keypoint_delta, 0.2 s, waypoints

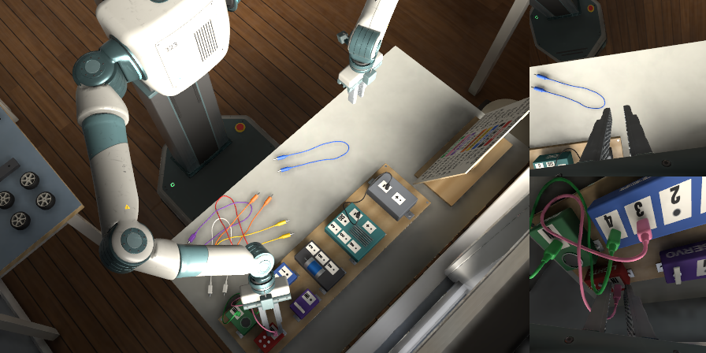R -87 1524 176, 12 81 -57, 98 1 22, 22. L 171 1376 830, 0 100 0, 74 0 68, 22. Base. Camera 1589, -7 92 39, 100 7 0

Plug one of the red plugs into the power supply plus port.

R497486509502500500502499500 L491503486507500510483500502 B500500500
